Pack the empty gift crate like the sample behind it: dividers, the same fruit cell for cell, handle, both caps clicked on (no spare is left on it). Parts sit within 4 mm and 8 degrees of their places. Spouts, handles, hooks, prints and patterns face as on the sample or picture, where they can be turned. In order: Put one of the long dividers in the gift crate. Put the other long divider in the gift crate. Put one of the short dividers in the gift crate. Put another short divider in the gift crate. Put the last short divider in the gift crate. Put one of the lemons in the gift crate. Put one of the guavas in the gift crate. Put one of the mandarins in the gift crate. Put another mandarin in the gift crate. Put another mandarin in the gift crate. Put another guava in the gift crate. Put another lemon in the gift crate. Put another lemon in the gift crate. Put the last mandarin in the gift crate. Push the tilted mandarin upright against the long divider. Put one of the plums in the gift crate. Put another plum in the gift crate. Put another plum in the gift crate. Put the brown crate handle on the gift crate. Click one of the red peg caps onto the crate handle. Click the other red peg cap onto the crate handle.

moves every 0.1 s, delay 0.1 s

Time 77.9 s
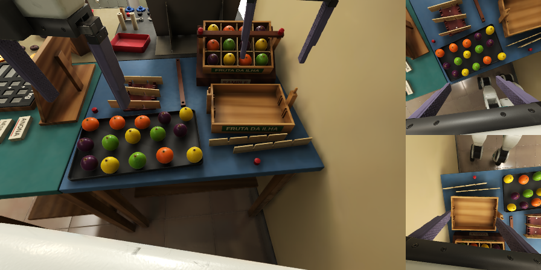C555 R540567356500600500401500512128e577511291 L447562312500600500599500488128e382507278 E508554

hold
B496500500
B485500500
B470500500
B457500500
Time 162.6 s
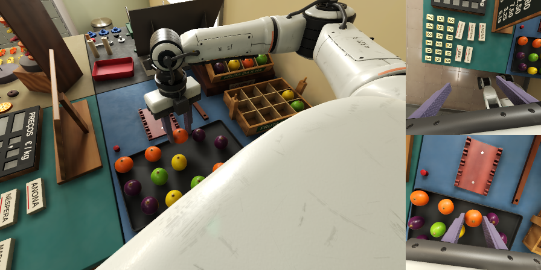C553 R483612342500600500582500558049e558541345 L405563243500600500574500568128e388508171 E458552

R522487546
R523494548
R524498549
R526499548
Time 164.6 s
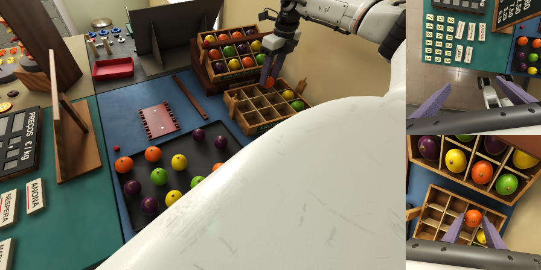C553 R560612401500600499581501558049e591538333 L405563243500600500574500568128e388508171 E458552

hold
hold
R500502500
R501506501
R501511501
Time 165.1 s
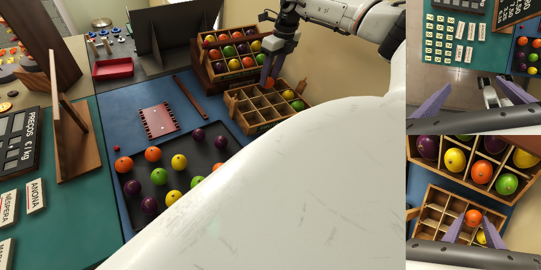C553 R560613401500600500581500558049e591539333 L405563243500600500574500568128e388508171 E458552

R500514500
R500512500501500500500
R500508500
hold
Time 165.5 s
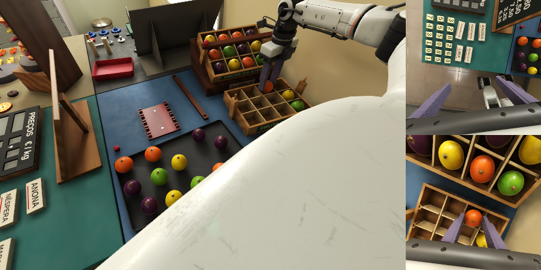C553 R560618401500600500581500558049e591539333 L405563243500600500574500568128e388508171 E458552

hold
hold
R500500500500500500515
hold
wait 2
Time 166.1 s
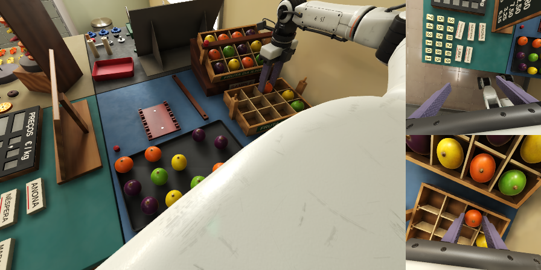C553 R560619401500600500581500558059e590540333 L405563243500600500574500568128e388508171 E458552

hold
hold
R500497500
R500490500
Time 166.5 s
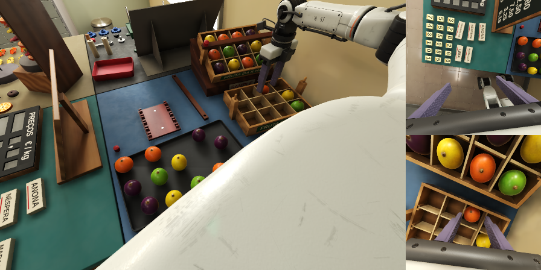C553 R560619401500600500581500558064e591539333 L405563243500600500574500568128e388508171 E458552

R496483494
R490478482499500499500
R484480470
R478488461498500499500
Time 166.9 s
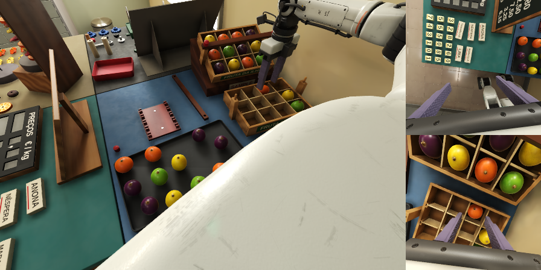C553 R557611396501600500581499558064e595537330 L405563243500600500574500568128e388508171 E458552

R476496455497500499500
R474500453496500498500
R474502453496500498500
R474503453497500499500
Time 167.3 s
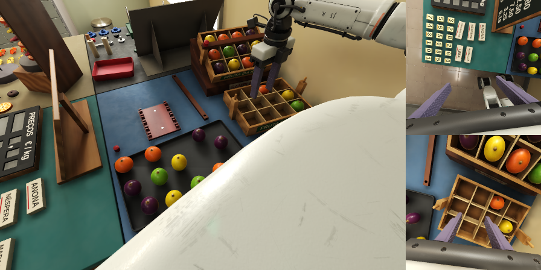C553 R546609376503600497581499558064e599537327 L405563243500600500574500568128e388508171 E458552

R474502452497500499500
R474502453496500499500
R473503453496500499500
R473503453496500499500
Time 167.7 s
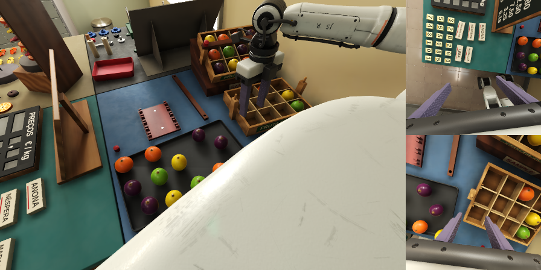C553 R535610355506600493581499558064e598537327 L405563243500600500574500568128e388508171 E458552

R474502453497500499500
R474501453497500498500e484501513 Le500501500
R474501454497500498500e479500516
R474502454497500499500
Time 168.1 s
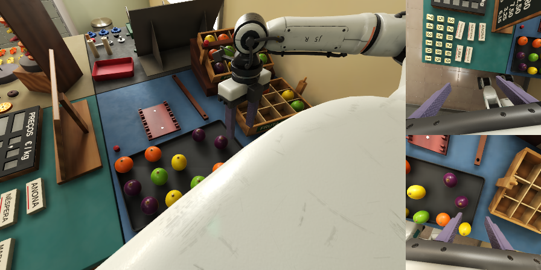C553 R524610334508599490581499558064e591538333 L405563243500600500574500568128e388508171 E458552

R475505455497500499500
R478507460497500499500
R483510471
R491512485
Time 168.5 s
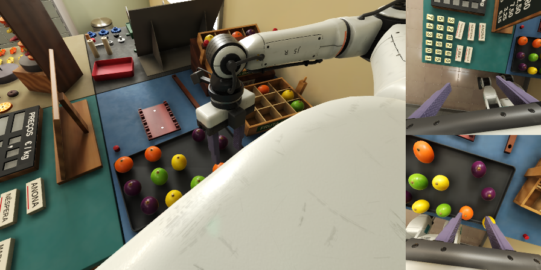C553 R514613315510599486581499558064e579541339 L405563243500600500574500568128e388508171 E458552

R498510495
R500505499
hold
hold
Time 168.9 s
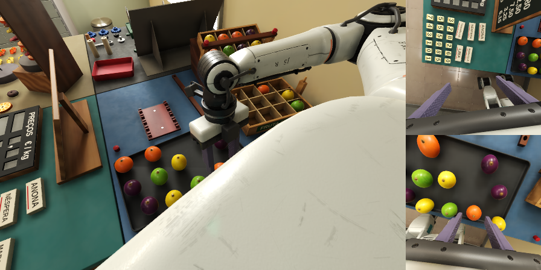C553 R512616313510598486581500558064e578542340 L405563243500600500574500568128e388508171 E458552

R500503501500500500497
R500507501
R500513501
R500517501500500501497
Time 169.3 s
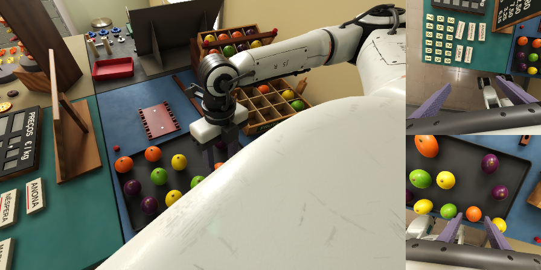C553 R512619313510598486581500558061e578543340 L405563243500600500574500568128e388508171 E458552

R500514501
R500509500500500500497
R499505500
R500502500500500500497
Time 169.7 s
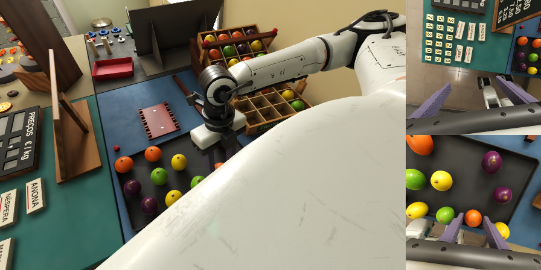C553 R512624314510598486581500558056e578544340 L405563243500600500574500568128e388508171 E458552

R500500500
R500499500500500500497
hold
hold
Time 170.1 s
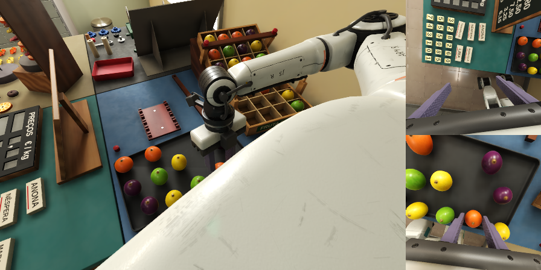C553 R512624314510598486581500558051e578544340 L405563243500600500574500568128e388508171 E458552

hold
R500499500
R500494500
R501487501
R504479504
R509472508500499500500
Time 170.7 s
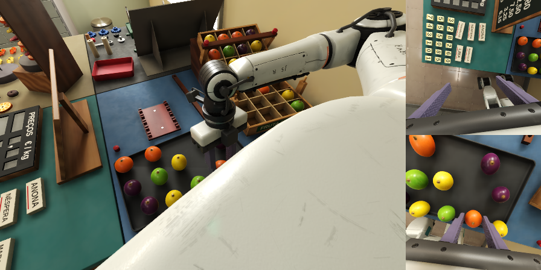C553 R513618314510598486581500558051e580542339 L405563243500600500574500568128e388508171 E458552

R519472519500497500500
R529477529500495500500
R536485534500495500500
R538492537500495499500
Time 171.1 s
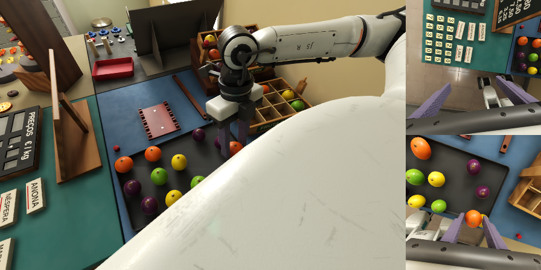C553 R525608326510599486577501563051e593538332 L405563243500600500574500568128e388508171 E458552

R538495538500495499500
R538496538500495499500
R539497537501495499500
R539497538501495500500
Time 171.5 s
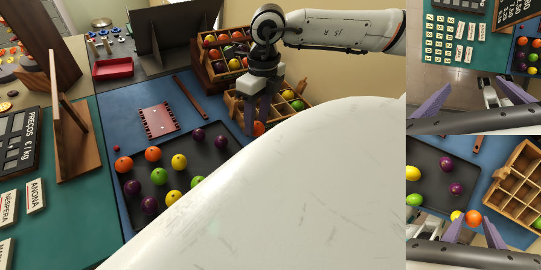C553 R542606343512598487573501569051e603536323 L405563243500600500574500568128e388508171 E458552

R538497538500495500500
R538497538500495499500
R538498538501495499500
R537501537501495499500e502502498
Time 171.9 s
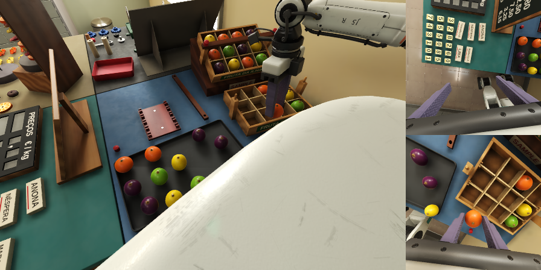C553 R559605360512598488567501574051e607535319 L405563243500600500574500568128e388508171 E458552

R534507533501496500500e500503501
R528513528501497500500e498502503
R517515517501498499500
R506514507
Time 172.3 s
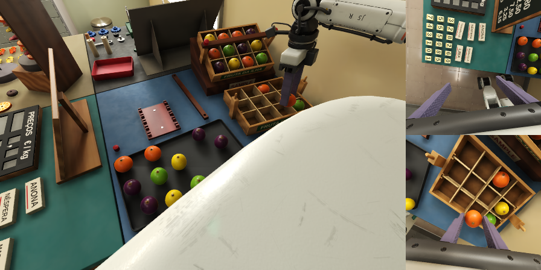C553 R571609372513598488564501577051e606535319 L405562243500600500574500568128e388508171 E458552

R500508502
hold
hold
R500500500
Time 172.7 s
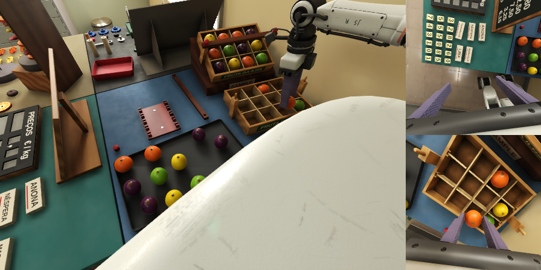C553 R571611372513598489564500577051e606535320 L405563243500600500574500568128e388508171 E458552

hold
R500503500
R499506500
R499511500
R500513500500499500500
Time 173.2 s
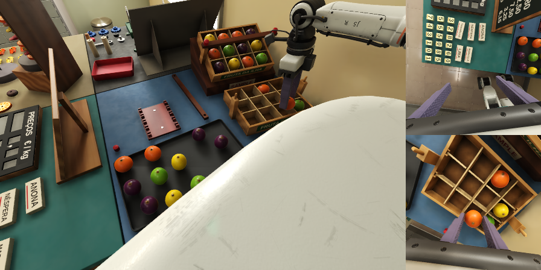C553 R571613372513598489564500577051e606535320 L405563243500600500574500568128e388508171 E458552

R500511501
R500507500
R500504500
R500501500
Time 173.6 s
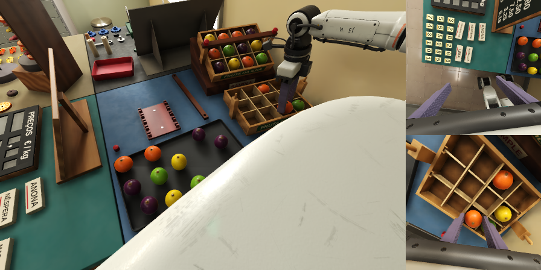C553 R571618372514598489563500578051e605535321 L405563243500600500574500568128e388508171 E458552

hold
hold
R500500500500500500514
hold
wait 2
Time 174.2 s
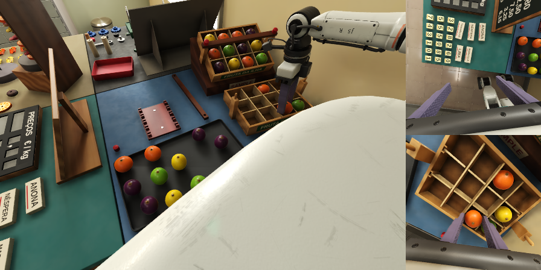C553 R571618373514598489563500578059e605535321 L405563243500600500574500568128e388508171 E458552

hold
hold
R500496500
R500489500
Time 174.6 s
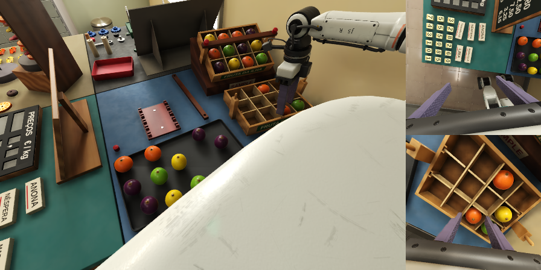C553 R571617373514598489563500578065e605535321 L405563243500600500574500568128e388508171 E458552

R491485496500501501500
R475485490501502501500
R461489484501504501500
R453494481501506501500
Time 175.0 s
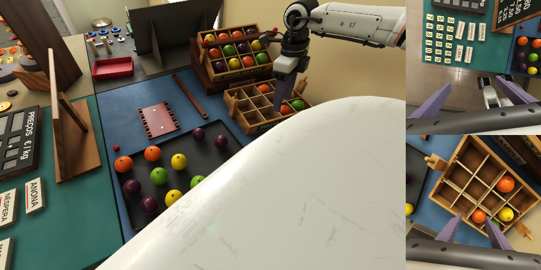C553 R561611368512599490566500575065e605535321 L405563243500600500574500568128e388508171 E458552

R450498480501507502500
R449500479501508502500
R448500479501508502500e482501517
R448500479502508502500e479500519
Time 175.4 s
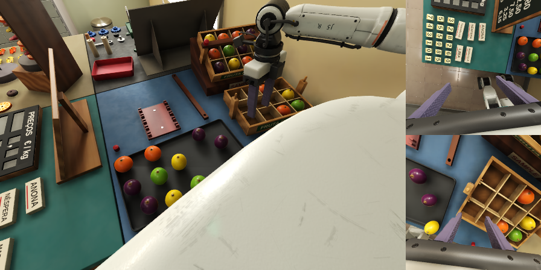C553 R538611359509599491574500567065e598538328 L405563243500600500574500568128e388508171 E458552

R449500480502508502500e477501519
R449500480502508502500e473502520
R449500480502508502500
R449500479501507502500
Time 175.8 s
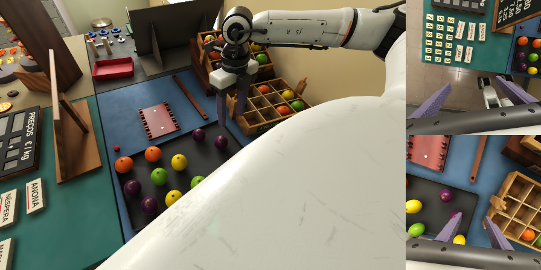C553 R515611350505600494582499558065e585538337 L405563243500600500574500568128e388508171 E458552

R449500479501507502500
R449500480502508502500
R449499481502508502500
R449499480502508502500
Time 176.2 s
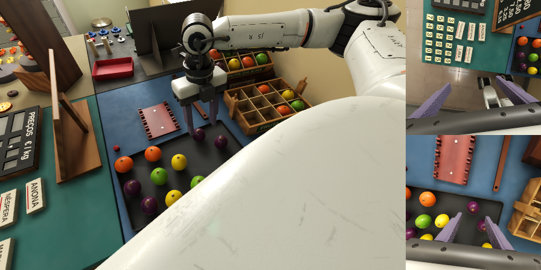C553 R493611340503600496588500548065e566540344 L405563243500600500574500568128e388508171 E458552

R449500479502508502500e452501508
R450500480503508502500e452498505
R452502481503507502500
R455505483502505501500
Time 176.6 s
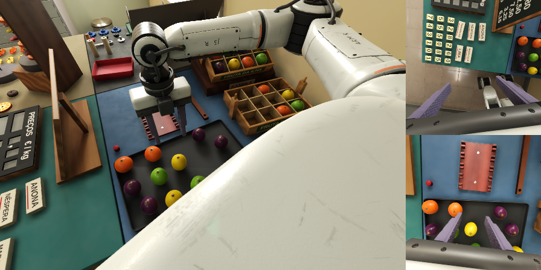C553 R470611331500600500593500537065e544540346 L405563243500600500574500568128e388508171 E458552

R467508487501503501500
R483512493
R494510498
R499505499
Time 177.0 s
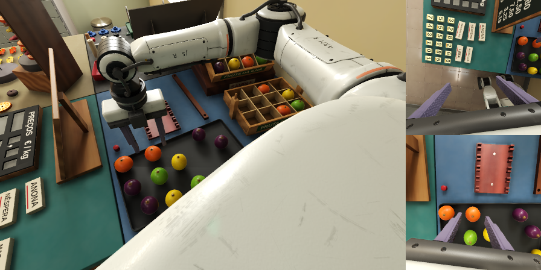C553 R461615327500600501594500535065e534542345 L405563243500600500574500568128e388508171 E458552

hold
hold
hold
R500503501499500500497
R500508501499500500496
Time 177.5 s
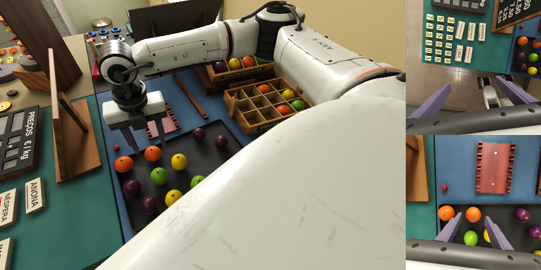C553 R461616327500600500594500535065e534543345 L405563243500600500574500568128e388508171 E458552

R500514500
R500517500
R500514500
R500509500500499500497
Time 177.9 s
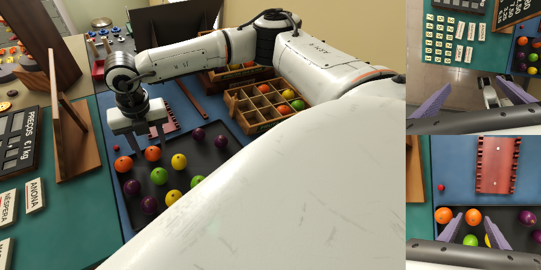C553 R461622327500600500594500535061e534546344 L405563243500600500574500568128e388508171 E458552

R500505500
R500502500500500500497
hold
R500500500500500500497
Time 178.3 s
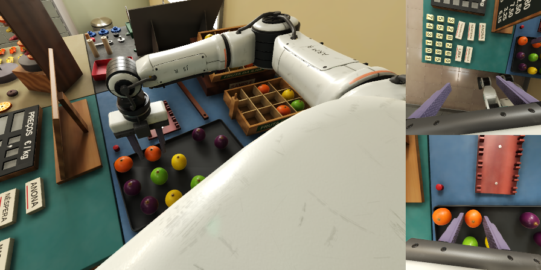C553 R461623327500600500594500535055e534547344 L405563243500600500574500568128e388508171 E458552

hold
R500500500500500500497
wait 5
R500499500
R500494500
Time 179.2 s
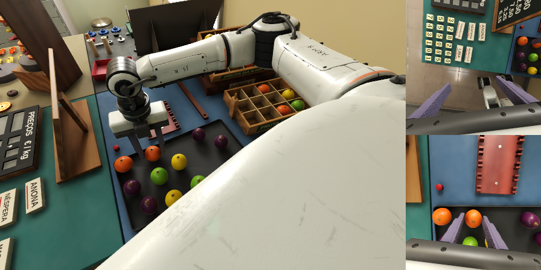C553 R461623327500600500594500535050e534547344 L405563243500600500574500568128e388508171 E458552

R501488501
R505483506
R510479513
R518479524
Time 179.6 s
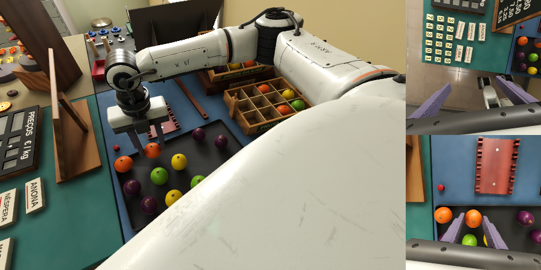C553 R462617329500600500594500535050e537543345 L405563243500600500574500568128e388508171 E458552

R526483533
R530488537
R532491539
R533492539e530491499
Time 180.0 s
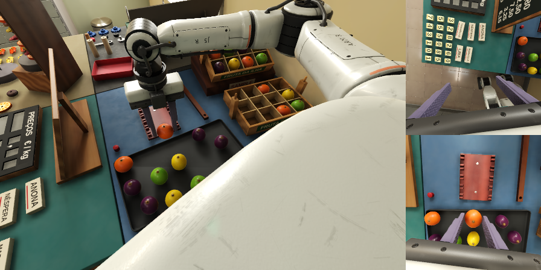C553 R474611344499600500593501535050e551540346 L405563243500600500574500568128e388508171 E458552

R533493538
R534493537
R535493536
R537493534
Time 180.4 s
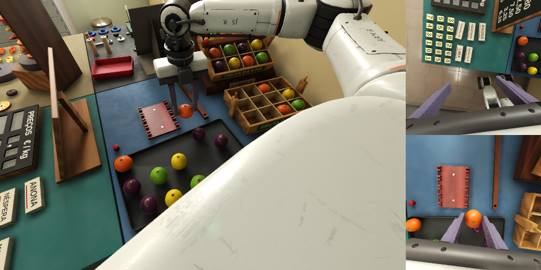C553 R489607361499600499593501535050e564537344 L405562243500600500574500568128e388508171 E458552

R539493532
R540493531
R542493529
R543493526
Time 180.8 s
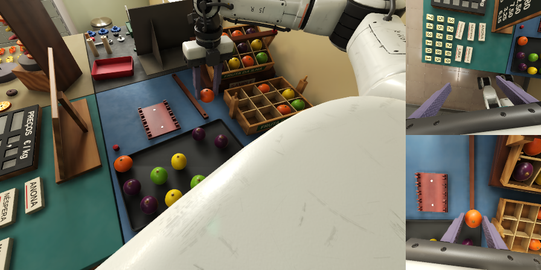C553 R506604376499600499593501535050e575537341 L405562243500600500574500568128e388508171 E458552

R544493524e522494491
R544493523
R545495522
R546500522
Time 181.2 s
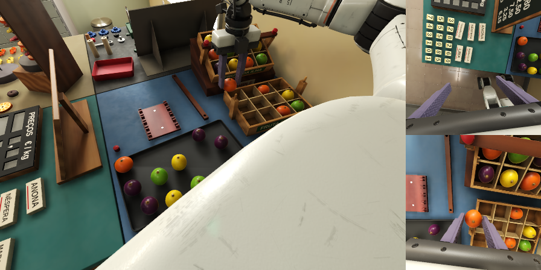C553 R526602387499600500593501536050e584536337 L405563243500600500574500568128e388509171 E458552

R544505521
R535515517
R525523512
R514522507
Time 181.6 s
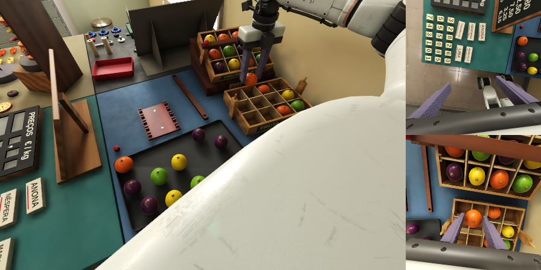C553 R543606395499600499594501535050e588537335 L405563243500600500574500568128e388508171 E458552

R505516503
R500508500
hold
hold
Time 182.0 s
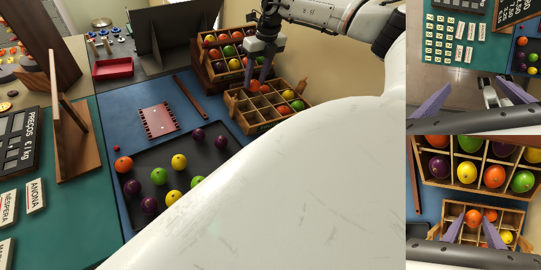C553 R546612396500600500593500536050e588538335 L405563243500600500574500568128e388508171 E458552

R500500500500501500500
hold
hold
R500505500
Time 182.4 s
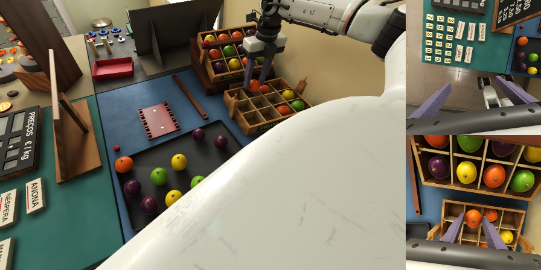C553 R546612396500600500594500535050e588538335 L405563243500600500574500568128e388508171 E458552

R500511500501499500500
R500514500
R500513500500500500500
hold
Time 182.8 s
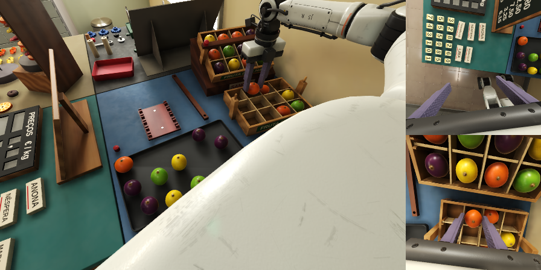C553 R546617396500600500594500535050e588539335 L405563243500600500574500568128e388508171 E458552

R500502500
hold
hold
R500500500500500500511
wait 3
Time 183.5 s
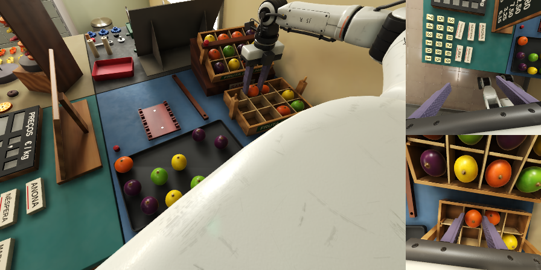C553 R546618396500600500594500535050e588539335 L405563243500600500574500568128e388508171 E458552

hold
hold
R500496500
R500490500
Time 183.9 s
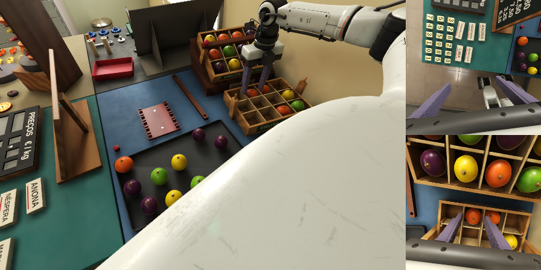C553 R546618396500600500594500535061e588539335 L405563243500600500574500568128e388508171 E458552

R499486491
R499485475
R499487462
R498493453
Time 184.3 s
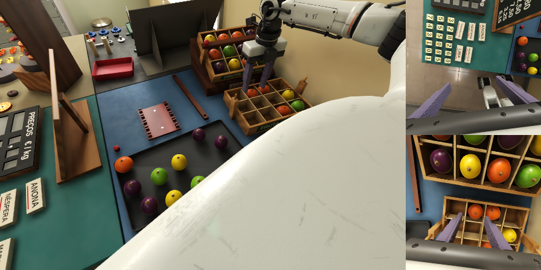C553 R545612389500600501594500535061e595537330 L405563243500600500574500568128e388508171 E458552

R497497448
R497499447
R496500446
R493500446
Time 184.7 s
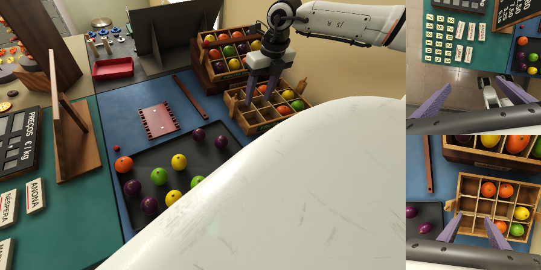C553 R544610366500600501594500535061e606535320 L405563243500600500574500568128e388508171 E458552

R489500448
R484500449
R479499451
R474499454
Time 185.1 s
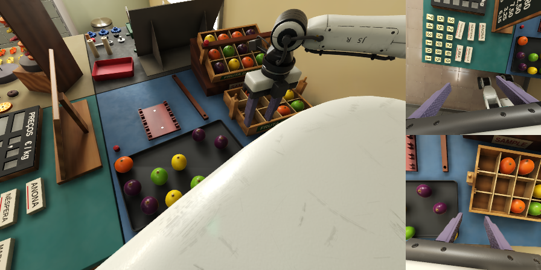C553 R539610343500600501594500535061e609534317 L405563243500600500574500568128e388508171 E458552

R469500457
R466500460
R462499463
R459499465e454507538
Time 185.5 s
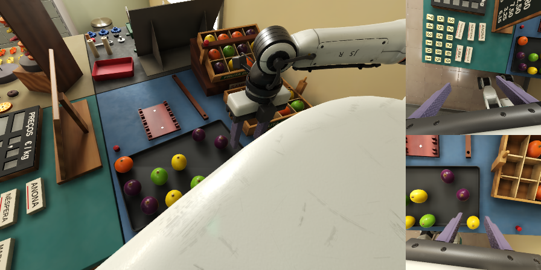C553 R525610324500600501594500535061e597538328 L405563243500600500574500568128e388508171 E458552

R458500467e445503537
R458499469
R460501470
R463505473
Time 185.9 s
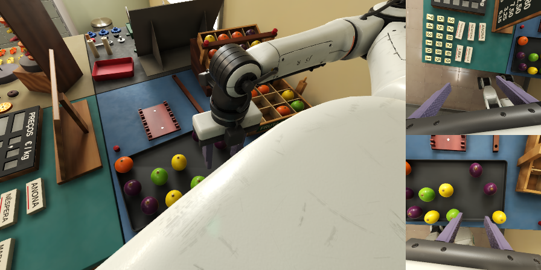C553 R507609310500600501594499535061e571540343 L405563243500600500574500568128e388508171 E458552

R472509480
R486512489
R496510496
R499504499
